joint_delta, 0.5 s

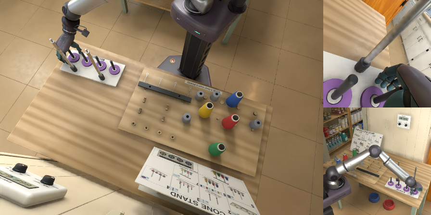R joints 21 68 -35 69 89 46 -94, 614 -359 32, 1 0 -100, 100 0 1, 69, tips 15 5 124, 21 88 125, 4 88 125, -12 89 122, -27 91 109. Torso joints 755. Base. Camera 764 361 871, -27 -20 -94, -65 76 2

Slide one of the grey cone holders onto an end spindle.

R487450474520463540521501t500500500i500501500m500500500r500500500l500501500 B500500500
